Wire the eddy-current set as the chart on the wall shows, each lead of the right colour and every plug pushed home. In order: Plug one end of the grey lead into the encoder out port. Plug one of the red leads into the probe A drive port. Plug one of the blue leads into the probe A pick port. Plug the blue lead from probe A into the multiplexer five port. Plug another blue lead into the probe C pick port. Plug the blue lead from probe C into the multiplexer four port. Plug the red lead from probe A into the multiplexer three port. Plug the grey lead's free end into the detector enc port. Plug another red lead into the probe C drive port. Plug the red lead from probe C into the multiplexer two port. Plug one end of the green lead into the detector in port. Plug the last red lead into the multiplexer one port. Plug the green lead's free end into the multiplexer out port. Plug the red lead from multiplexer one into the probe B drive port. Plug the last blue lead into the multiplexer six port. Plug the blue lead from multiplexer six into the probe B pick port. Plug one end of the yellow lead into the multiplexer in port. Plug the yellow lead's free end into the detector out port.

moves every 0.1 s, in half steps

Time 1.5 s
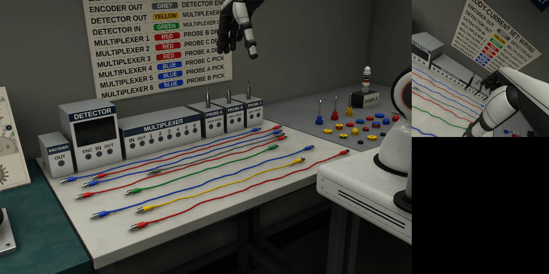C520 R519532527500600500452500588136t521485675i530648677m506649678r482650673l460647646e624459442

R502498499
Ri499500500m500498500
Ri497500500m500473498r500485502l500497502
R503500501i494500500m501437479r501441491l502469509
Ri493500499m502423446r502416458l509424494
Rm503445439r503430424l510414454
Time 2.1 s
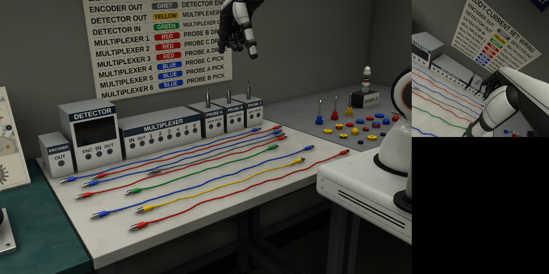C520 R519532527500600500452500588110t521484675i524647677m507584654r483588661l464609655e624459442

Rm502477457r501468434l506446436
Rm501495484r501495466l501486452
Rm500499491r501500492l500501478
Rm500500493r501500498
Rm500500495l501501496 B499503500
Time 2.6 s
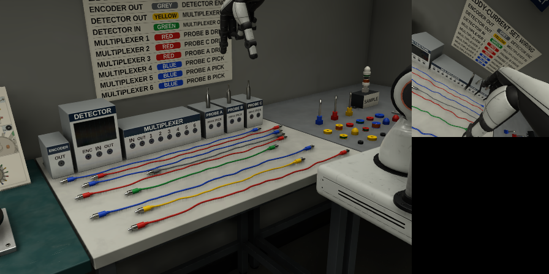C520 R519532527500600500452500588097t521484675i522643678m509562607r486557595l469555587e624459442

Rl501501498 B498512500
B495524500
B493536500
B491546501
B490554501
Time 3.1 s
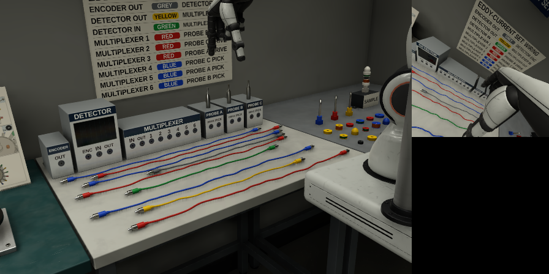C520 R507532518500600499452500588097t521484675i522643678m509562606r486557594l470556585e612459432

B489558500
B488561500
B488562501
B488560501
B489555500
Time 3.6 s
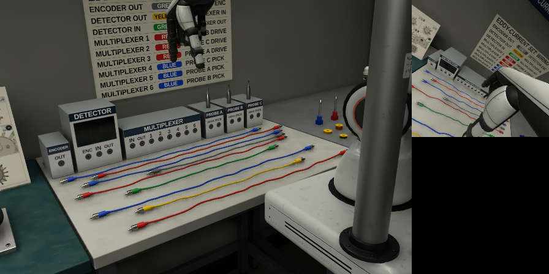C520 R480532495500600500452500588097t521484675i522643678m509562606r486557594l470556585e586459411

B491549500
B493540501
B494530500
B496518500
B498507500
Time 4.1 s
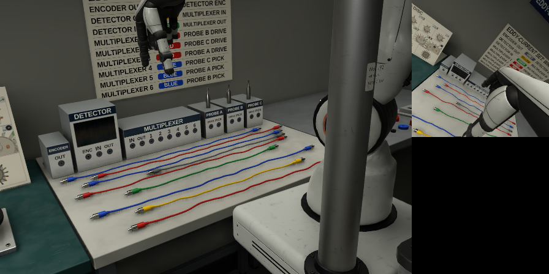C520 R465532483500600500452500588097t521484675i522643678m509562606r486557594l470556585e570459398

hold
hold
hold
R503502501i500501500
R522510517501508502500t500506501i500496500
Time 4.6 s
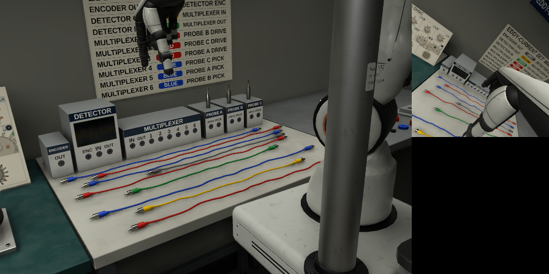C520 R465532483500600500452500588097t521484675i522643678m509562606r486557594l470556585e570459398

R541522531502516504500t500511501i500490500
R551534542504524505500t500513501i500488500
R557540546507532506500t500513500i500489499
R557542544507536506500t500512500i500488500
R554540543507538506500t499512500i499488500
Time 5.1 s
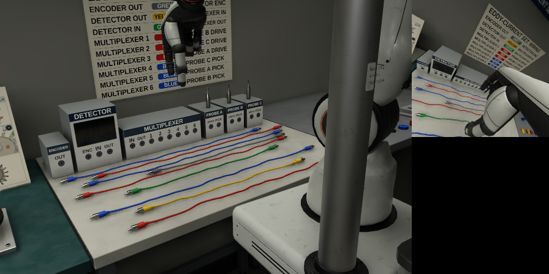C520 R476540493496600503472496596072t522501677i522628678m509562606r486557594l470556585e572459395

R551540542507538506500t500513500i500487499
R551540542507538506500t500512500i500488494
R551540542507538506500t500510499i500488485
R554542543508538503500t500509494i501488480
R551542542508538503500t500510486i500496491
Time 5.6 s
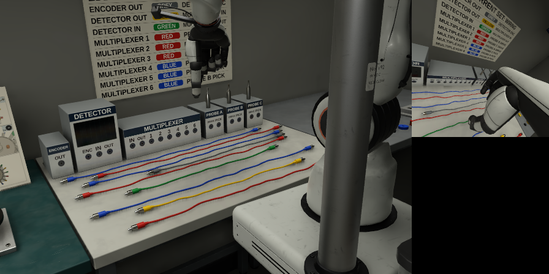C520 R491553506491599510511491599040t521521675i522604663m509562606r486557594l470556585e568459397

R551542542507538506500t501509484i501497493
R551540542507536506500t500504491
R551540542508536503500t501504492i500500499
R550540542508538503500t500503498i500499501m500500499r500501498l500500499
R549540541507538506500t500501498i500500499m501500500r500500499
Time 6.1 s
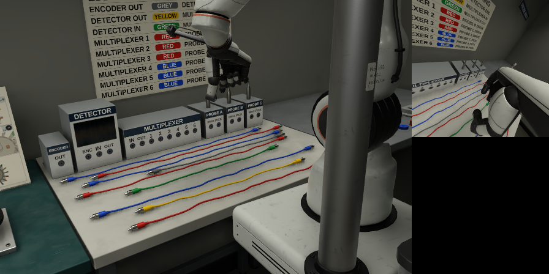C520 R504563517490598518542488590030t523531658i523602658m509562606r486557594l470556585e560458405

R549540541507538506500t499499502i500499499m501500500
R551540542506538504500t500502500i500497498m500500498r500500498l501500498
R550540542506538504500t501501497i500500499m499500500r500500501l501500500
R550540542509538505500i500501500
R550540542509538505500t501500497
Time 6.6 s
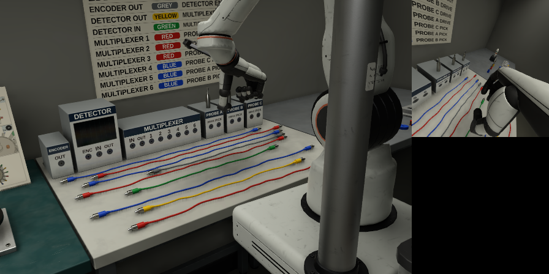C520 R519576530492596526574488566027t523532656i523600656m508562605r486557594l470556584e551460418

R549540541507536506500
R549540541507536506500
R551540542506538504500
R550540542506538504500
R550540542507538506500
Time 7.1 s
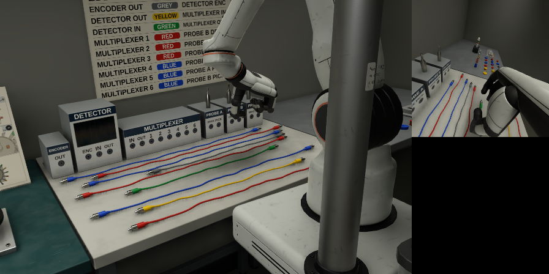C520 R532587542497594533593491536027t523533655i523601656m508562605r486557594l470556584e544466435

R549540541507538506500
R549540541507536506500
R547538541507536506500
R549538541506536504500
R549540541506536504500
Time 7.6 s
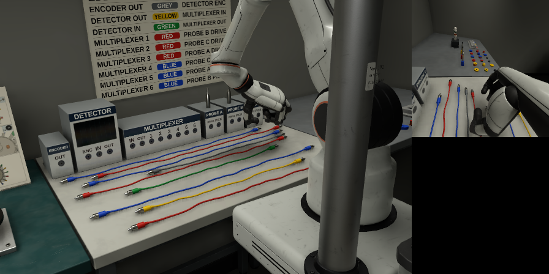C520 R545597554503593538600495504027t523533655i523601656m508562605r486557594l470556584e541476453

R550540542507534506500
R545534538504528505500
R538528530503520503500
R519514516503510501500
R506502504
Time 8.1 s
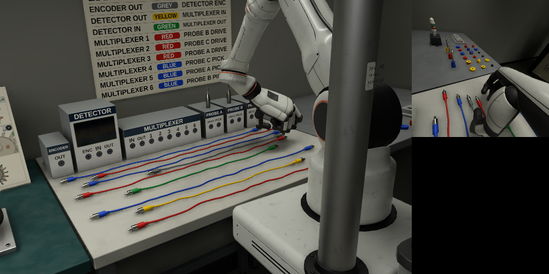C520 R557607564509592539597500477027t523533655i523601656m508562605r486557594l470556584e542486465

hold
hold
hold
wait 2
R501496497
hold
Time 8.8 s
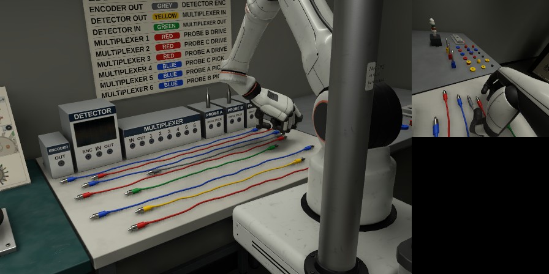C520 R557607564509591539597500478027t523533655i523601656m508562605r486557594l470556584e542486465

hold
hold
R511516526501492502500i500499500
R518534551501486502500
R517542541500488500500
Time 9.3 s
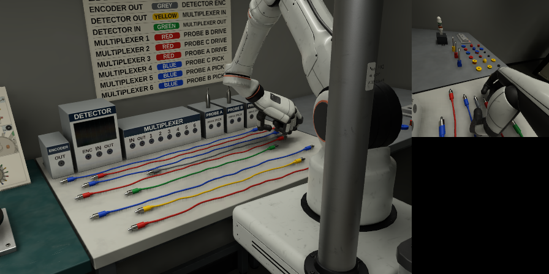C520 R559612571506592540599500484027t523533655i523600656m508562605r486557594l470556584e543489468

R509534516
R503524503502496499500
R500516500
R499508498
R501502497
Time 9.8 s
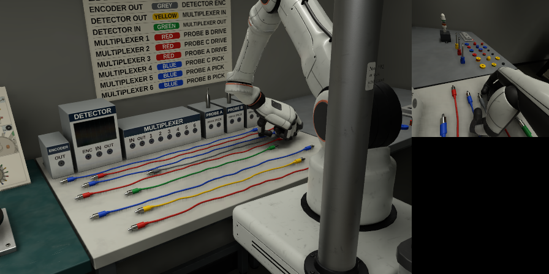C520 R559617572506591540599500486027t523533654i523600656m508562605r486557594l470556584e543492472

hold
hold
hold
Rt501507500i501495500
hold
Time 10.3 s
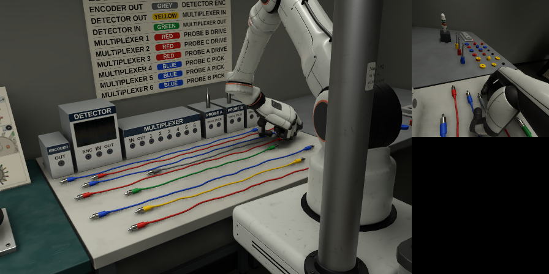C520 R559617572506591540599500486023t524536655i524597656m508562605r486557594l470556584e543492472

hold
Ri500495500
hold
Rt499502500i500496500
Rt500503500i501495500
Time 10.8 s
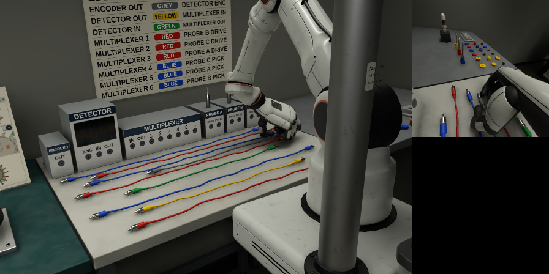C520 R559617572506591540599500486016t525540655i524592656m508562605r486557594l470556584e543492472

hold
Rt500503500i501495500
Rt499503500i500495500
Rt499503500i500495500
Rt499504500i500495500
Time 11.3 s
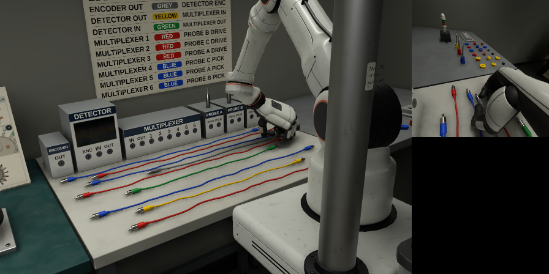C520 R559617572506591540599500486009t525543655i525585657m508562605r486557594l470556584e543492472

Rt499504500i500495500
Rt500504500i501495500
Rt500499500i501495500
Rt500501499i500498499r500500499
Rt500504499i500496498m500500498r500501497l500500498
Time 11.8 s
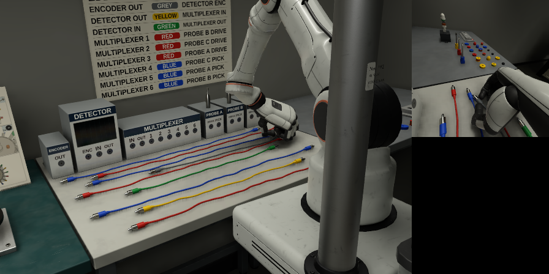C520 R559617572506591540599500486004t525545654i526580657m509562605r486557594l470556584e543492472

Rt500508498i500494497m500500495r500500496l501500496
Ri501494497r500500496
Rm500500495r500500496l501501496
Ri501496499m500500496r500500496l501501496
Rm500500496r500501496
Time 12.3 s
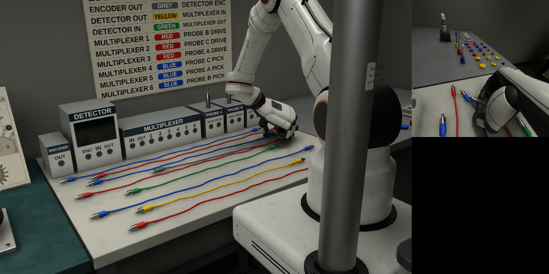C520 R559617572506591540599500486000t525550654i527577656m509562597r486557587l470557578e543492472

Rt500505499m500500496r500501496l500501497
Rt500506499i500495498m500500496r500501496l500501497
Rm500500496r499501496l500501497
R499494498t501508498i501493497m500501496l500501497
R491472493500498500500t501509497i502492496r499502498
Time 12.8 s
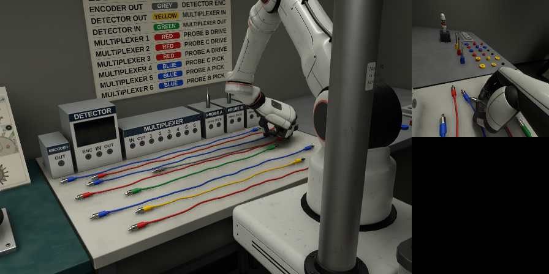C520 R559616572506591540599500486000t524551655i526577657m509562591r486558581l469558573e543492471

R474454485501496502500m500502498r500502498l500501498
R449450469499494503500t501509496i502490495m500501498l500501499
R426460457499492503500t501508497i501491496r500502498
R415466450499488503500t501509496
R412472449499488503500
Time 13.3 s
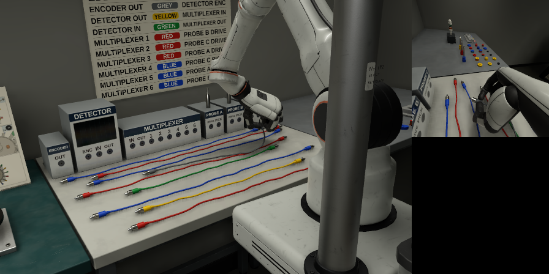C520 R541605562501591540600502495000t524551655i526577657m509564589r486561579l469560572e539483461

R412474449500488504500
R415478450498488505500
R412480449498488505500
R412482449497488503500
R412484449497488503500
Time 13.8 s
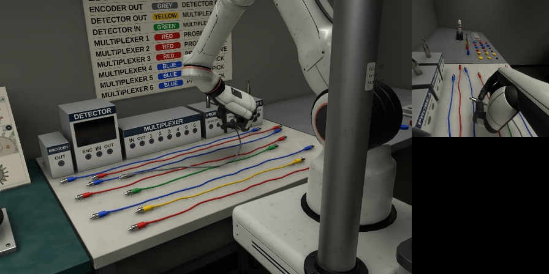C520 R519600550494592540600504504000t524551655i526577657m509564589r486561579l469560572e533477450

R412486449498488505500
R413490451498488505500
R412492449498488505500
R412494449498488505500
R412494449498486505500
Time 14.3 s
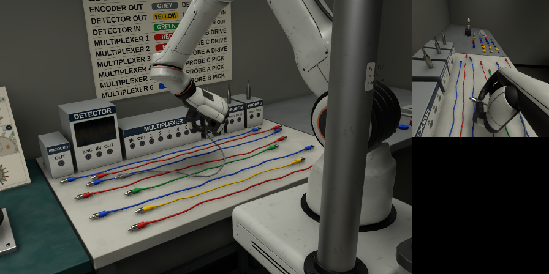C520 R494598535487592538599508515000t524551655i526577657m509564589r486561579l469560572e526475442

R413494451498486505500
R413496451498488505500
R413498451498488505500
R415500450498488505500
R413500451500488504500
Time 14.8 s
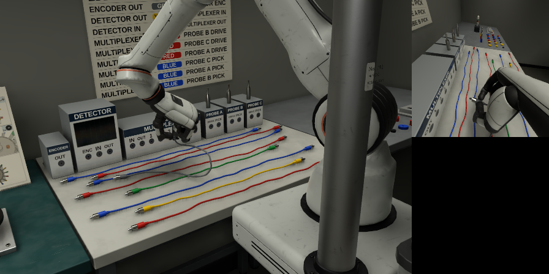C520 R469597521480592535596511526000t524551655i526577657m509564589r486561579l469560572e519476436

R412502449500486504500
R412502449498486505500
R412502449498488505500
R413502451498488505500
R413504451498486505500
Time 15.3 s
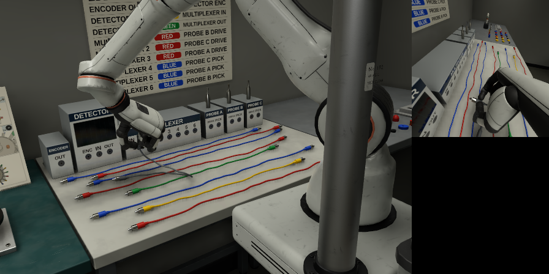C520 R442598506474591531592514537000t524551655i526577657m509564589r486561579l469560572e509481431

R413504451499486507500
R412504449499488507500
R413506451498488505500
R413508451500486504500
R411510452500486506500i502491495
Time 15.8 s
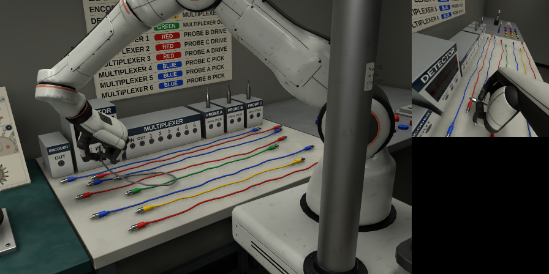C520 R416601491467590527586517548000t524551655i526577657m509564589r486561579l469560572e498488426

R413510455499488507500
R410514463498488505500
R417518477500488504500
R441524503500490504500
R463522519
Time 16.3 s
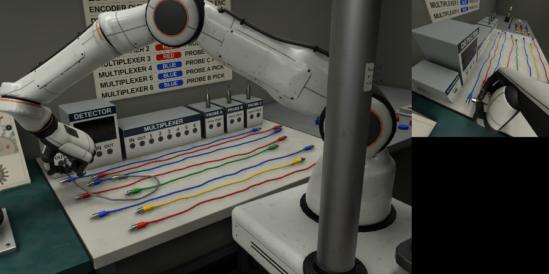C520 R395606486463590523581519555000t524551655i527577657m509564589r486561579l469560572e487502424

R486510519
R499500507500498504500
hold
Rt500506497i500494496
R503498501t500504498i500495497
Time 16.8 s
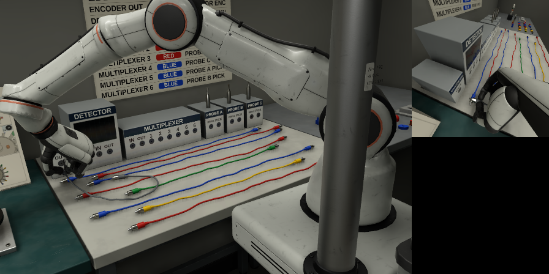C520 R394607487461589523580521556000t524551655i527577657m509564589r486561579l469560572e486504425

Rm500500501r499500500
Rr500500501
R503496503l501499501
R498494522495502498500
R493492542491502495500
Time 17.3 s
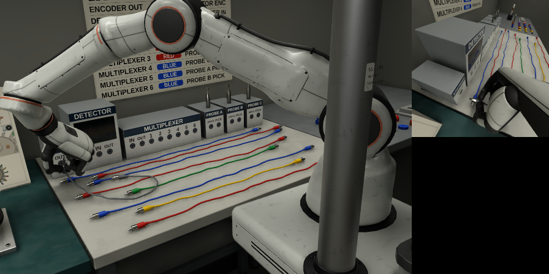C520 R393606490463590521581521554000t524550655i526577657m509563589r486561580l469559573e486506426

R489494543t501505498
R487496531t501506498i501494497
R489498520500500500500t501507497i501493496r499501499l500501500
R493498514t501506498i501494497l500501499
R497496508t501505498i501495497m500501499
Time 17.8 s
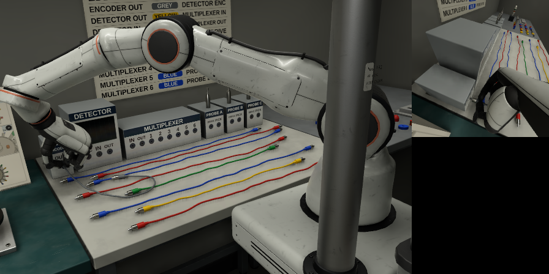C520 R390607497464592519582521554000t524551655i526577657m509564589r485561580l469560572e483515431

R498496505m500501500
R498496505i501494497
Rt501506497i501493496
Rt502507497i502492496
Rt502508497i502491495
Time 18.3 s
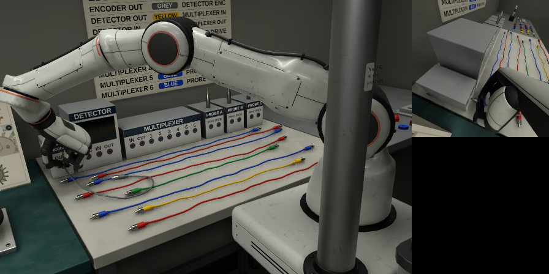C520 R390607497464591519582521554000t523551655i526577657m509564589r485561580l469560572e483516431

Rt502511496i502489494m500499500l501499501
R499494503t503517492i503483490m500499501r500500501
R498494505t503518491i504481488
R497494508t503519491m500501500r500500499
R495494509i504480488m500501499l500501499
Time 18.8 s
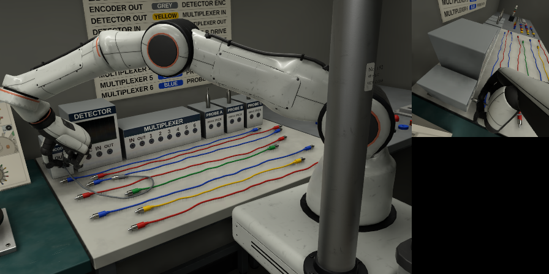C520 R389607498464592519582521554000t523552655i526578657m509564590r486561580l469559573e482517432

hold
hold
hold
hold
R496494506
R493494509
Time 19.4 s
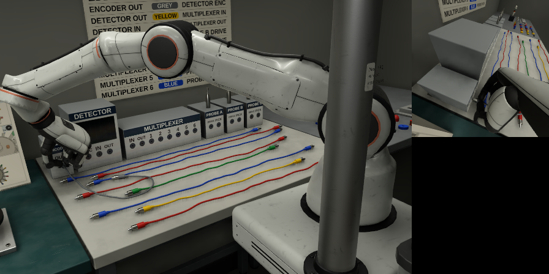C520 R389607498464591519582521553000t522552655i526578658m509564589r486561579l468560572e482518432

R492494512
R493492514
R493492514
R493494509
hold
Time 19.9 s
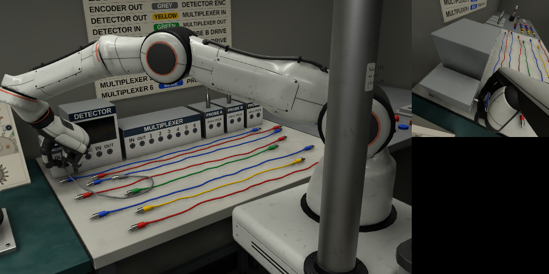C520 R388607499465592519582521553000t521552655i526578658m509564589r486561579l468560572e481520432

R495492509
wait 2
R496492506t503509495i502489494
R498492505t501500500i500499500
R501492502t500499500i500501500
R502492499t500498500i500502500
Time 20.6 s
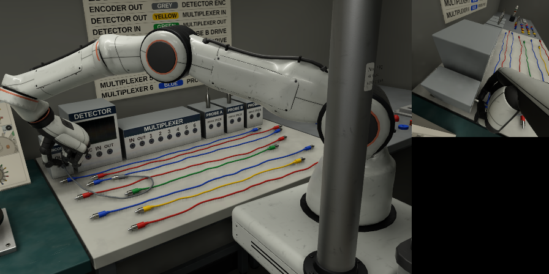C520 R388606500464591519582521554000t521552655i526579659m509564589r486561579l468560572e482520432

R505490496t500498500
R510482494t500497500i500503500
R529468491500502500500t502492500i499509499m500498506r500498505l501498504
R547458489500506500500t502487502i498513499m500497510l500499505
R572462503501512497500t502485502i498515498m500497511r500497510l502496506
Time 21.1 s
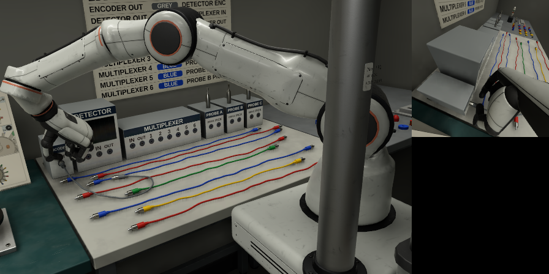C520 R393600498464591520583521552011t522543655i525588658m509562595r486559583l469558575e486509431

R591476521500514496500t501491501m500500509r500499506l501498507
R600488533500516496500t501497499m500501506r500500505l501500504
R598492534500518496500t501501498i500501500m500501504r500500503l500501504
R596496534500520494500r500500503l500500503
R597498538500520494500l500499502
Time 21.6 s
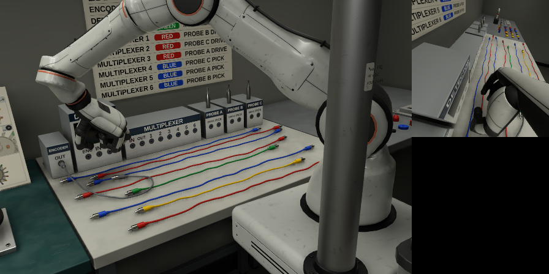C520 R418597507470592526590519540023t524535655i524598656m509562605r486558592l469557583e497494433

R599500542500518494500r500499502l501499501
R595498542501518493500l501499501
R595498543502520495500
R594498546502520495500
R592498547500518494500
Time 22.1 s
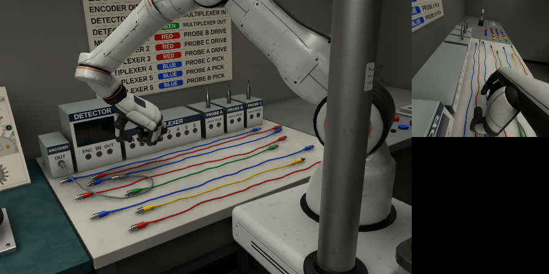C520 R445597519478592531596515524023t524535654i524598656m509562605r486557594l470555585e506487439

R590498547500518494500
R593500549502520495500
R589498548502518495500
R589498550500518496500
R589498555500520496500
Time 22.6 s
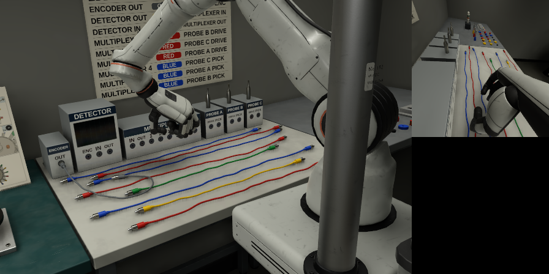C520 R470597533487593534599511507023t524535654i524598656m509562605r486557594l470555585e514485445

R588498553502518495500
R588500553502518495500
R588500553502518495500
R587500555502518495500
R587502555502518495500
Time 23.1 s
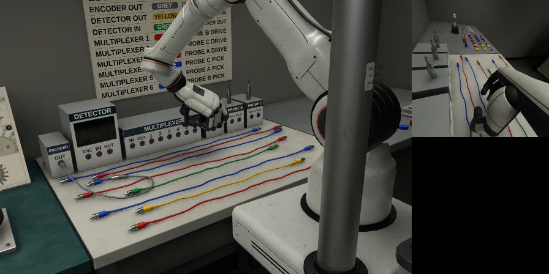C520 R494597549496593536599508490023t524535654i524598656m509562605r486557594l470555585e520486454

R586504553502518495500
R589506555503518497500
R589506555503518497500
R588510553502520495500
R584510552502518495500
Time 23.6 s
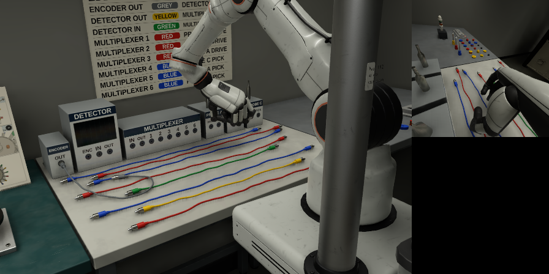C520 R518599564506593537596505473023t524535654i524598656m509562605r486557594l470555585e527493465

R584512552502516495500
R585512554503518497500
R584514552503518497500
R584516552502516495500
R586516553502516495500
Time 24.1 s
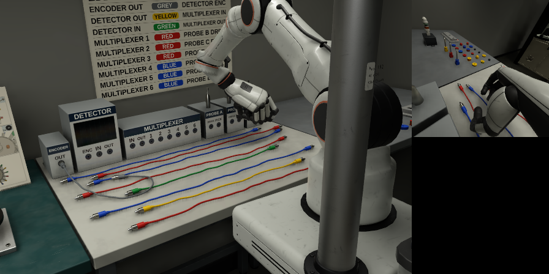C520 R542604579516592536590501457023t524535654i524598656m509562605r486557594l470555585e534505478

R581516551503516497500
R569512541503512497500
R551510531501506497500
R526504515502502499500
hold
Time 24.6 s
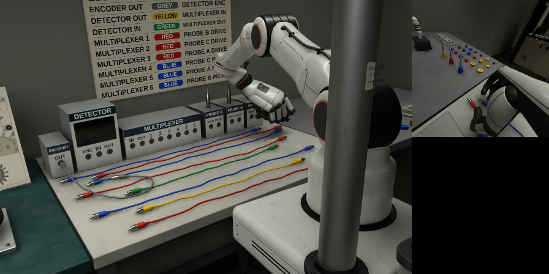C520 R558607590520592534586500449023t524535654i524598656m509562605r486557594l470555585e540519486

R499496498
hold
R500500500t500503500i500497500
R506516510500498500500t500505500i500495500
R515532520500496500500
